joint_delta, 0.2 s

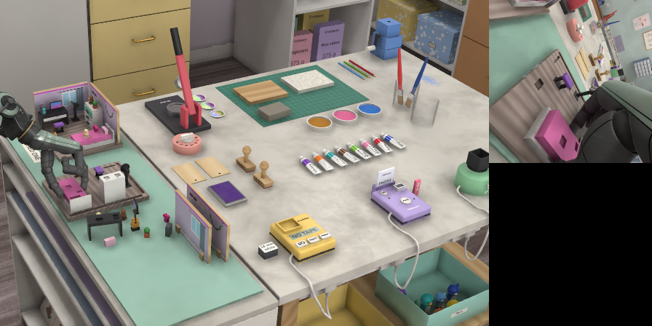R joints -51 -7 99 -45 -77 34, 433 189 813, 13 -47 -87, 98 21 3, 26, tips 20 25 148, 19 87 150, 8 54 76, -13 52 68. Torso joints 741. Camera 251 -1519 1951, 30 79 -53, 95 -32 5

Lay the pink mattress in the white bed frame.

R503500499503501498485t500503500i501496499m500499501r500499501
